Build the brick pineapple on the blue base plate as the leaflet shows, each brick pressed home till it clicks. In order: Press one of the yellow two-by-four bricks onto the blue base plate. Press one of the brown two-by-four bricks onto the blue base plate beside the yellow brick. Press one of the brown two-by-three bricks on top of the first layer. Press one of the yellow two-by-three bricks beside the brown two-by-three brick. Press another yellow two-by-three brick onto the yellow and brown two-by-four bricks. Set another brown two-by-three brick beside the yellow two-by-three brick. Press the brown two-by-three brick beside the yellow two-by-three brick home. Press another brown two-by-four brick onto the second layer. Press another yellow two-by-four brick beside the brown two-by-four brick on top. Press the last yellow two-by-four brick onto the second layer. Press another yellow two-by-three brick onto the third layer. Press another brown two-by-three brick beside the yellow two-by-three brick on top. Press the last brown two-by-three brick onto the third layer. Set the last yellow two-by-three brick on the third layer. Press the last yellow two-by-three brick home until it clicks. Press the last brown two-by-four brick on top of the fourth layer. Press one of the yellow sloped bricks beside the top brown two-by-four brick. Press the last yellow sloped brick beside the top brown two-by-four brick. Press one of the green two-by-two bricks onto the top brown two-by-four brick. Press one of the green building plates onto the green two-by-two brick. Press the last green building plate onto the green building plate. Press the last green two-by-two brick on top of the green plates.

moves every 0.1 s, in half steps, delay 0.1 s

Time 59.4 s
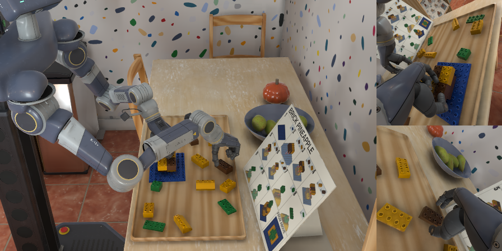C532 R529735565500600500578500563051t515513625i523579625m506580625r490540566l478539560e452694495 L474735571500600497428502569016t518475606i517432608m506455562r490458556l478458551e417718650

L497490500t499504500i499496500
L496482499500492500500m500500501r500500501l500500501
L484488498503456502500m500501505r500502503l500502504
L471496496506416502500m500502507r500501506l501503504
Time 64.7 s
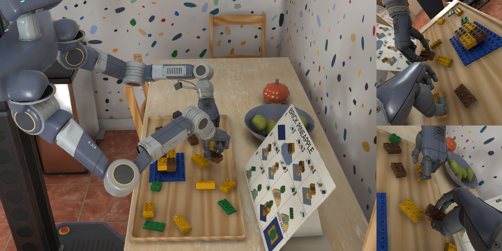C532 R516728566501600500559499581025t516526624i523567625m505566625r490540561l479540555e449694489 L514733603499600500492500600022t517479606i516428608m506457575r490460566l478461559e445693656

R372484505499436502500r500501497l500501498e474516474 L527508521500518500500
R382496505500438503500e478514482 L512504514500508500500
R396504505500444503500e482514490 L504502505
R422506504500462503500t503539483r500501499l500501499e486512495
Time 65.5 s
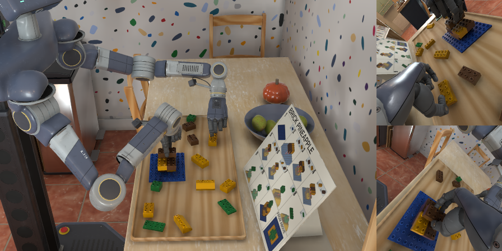C532 R478726567500600500497500600025t515526624i524566625m505566625r490542557l478541552e441700482 L521735608500600500511500599022t517479606i516428608m506457575r490460566l478461559e453685649

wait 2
Lt500501504i500497505m500500504
Lt501510513i501486514m499495522
Lt500522517i503475516m498471543
Lt499529512i504473509m499448543
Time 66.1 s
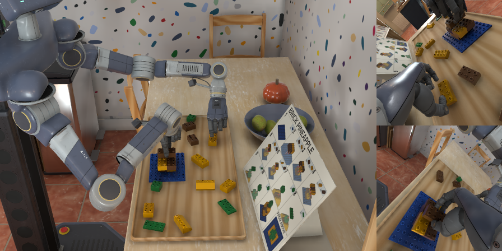C532 R478726568500600500497500600025t515526624i524566625m505566625r490542556l478542551e441700482 L521735608500600500511500599027t517482612i516422616m506457583r490460566l478461559e453685649

Lt501522504i505486502m500446525
Lt499510499i505494499m502468505
Lt498504499i503498500m502485500
Lm501494500
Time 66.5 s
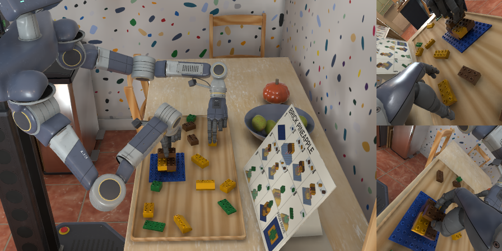C532 R478726568500600500497500600025t515526624i524566625m505566625r490542556l478542551e441700482 L521735608500600500511500599096t517510624i522396625m505400625r490460566l478461559e453685649

hold
R498502499 Lt500496501i500507501m500505500
R499510502500498503500 Lt500491501m500510500
R499516502501498506500 Li500506500m500504500
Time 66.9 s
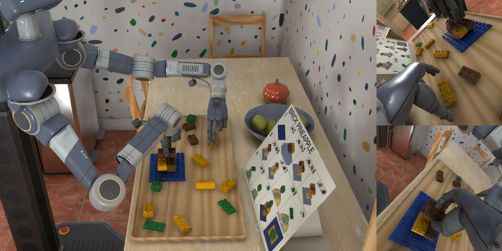C532 R478727567500600500497500600025t515526624i524566625m505566625r490542556l478542551e441700482 L521735608500600500511500599096t515510624i523399625m506397625r490460566l478461559e453685649

R496512499 Lt500495500i500503500m500504500
R491504499 Lt500491501i500505501m500505500r500500499l501500500
R496504502 Lt500499500i501501500m500503500r499500500
R502506504
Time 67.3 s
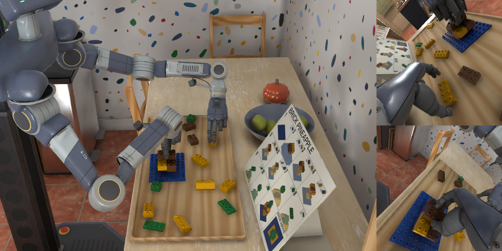C532 R478729568498600500496500600025t515526624i524566625m505566625r490542556l478542551e440701482 L521735608500600500511500599079t515499625i523405626m506405625r490460566l479461559e453685649

R500518503
R498528499
R498528499 Lr501500500
hold
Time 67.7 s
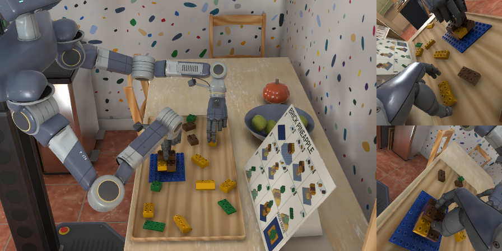C532 R478730568498600501496499600025t515525624i524565625m505565624r490542556l478542551e440702483 L521735608500600500511500599082t515502624i524404625m506405626r489460566l479461559e453685649

R498512499
R498502499
R498500499
hold
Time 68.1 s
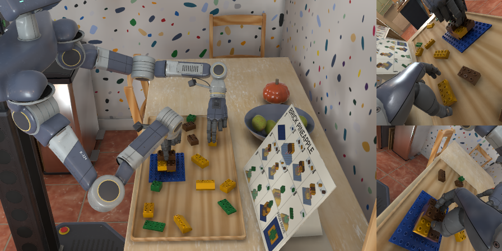C532 R478730568498600500496500600025t515525624i524565625m505565624r490542556l478542551e440702483 L521735608500600500511500599082t515502624i524404625m506405626r491460566l479461559e453685649

hold
hold
R498500499t503531489i498486496m500486495r500501500 L497522500t500495500i500505500m500504500
Rt501511498i499495499m500495499r500501500 L496542502t500494500i500506500m500505500
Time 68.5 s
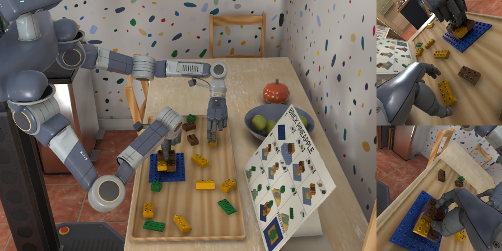C532 R478730568498600500496500600025t515525624i524565625m505565625r490542556l478542551e440702483 L521735608500600500511500599082t515502624i524404625m506405626r491460566l479461559e453685649

Rt500499500i500501500m500501500r500499500 L494532501t500494500i500506500
R498496499t500498500i500502500m500502500r500499500 L496510499501500498500t500494500i500506500m500505500
R498480499t500497500i500503500m500503500 Lt500495500i500506500m500505500
R502462497500502500500t500497500i500503500m500503500 Lt500495500i500506500m500505500
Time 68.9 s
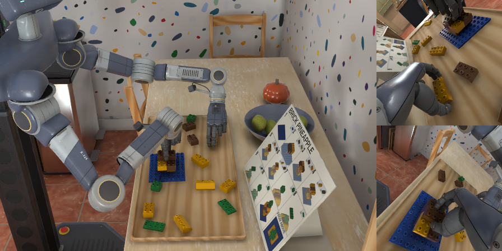C532 R478729568498600500496500600030t515523625i524568625m505568625r490542556l478542551e440702483 L520741608500600500511500599069t515495624i524412625m506410626r491460566l479461559e452687648

R529460484500516500500t500490500i500512500m500511500r500500503l500498503e514478490 Lt500495500i500506500m500505500
R557470467501530498500t500483499i500519500m501519500r500499503l500499503e509478484 Lt499500500i500501500m500505500
R582482453500538497500t500486500i500515500m501515500r500499507l500499504 Lm500505500
R596494443498542499500t500493500 L498494499t500491500i499504500m500503499
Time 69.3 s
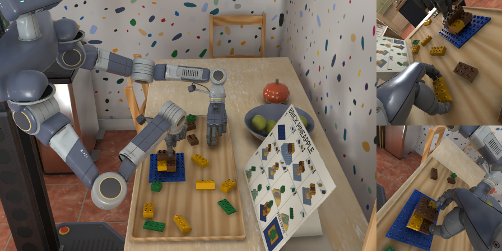C532 R484722564498600500508500600052t515513625i524580625m505579625r490541558l478541553e442698481 L520741608500600500511500599061t515492624i524416625m506416626r491460566l479461559e452687648

R601506439498542499500l501498504 L497476500t502473497i499512499m500509498r499500497l500500498
R602516442500542497500r500500502 L496456499500496500500t503459491i498519498m500517496
R600524445500542497500r500500502l501499503e510488500 L480458486500480500500t504457489i498522497m500520495r500500497l500500497
R594532446500540497500e512488504 L462470471500462500500t504457488i498524496m499522494r500500497
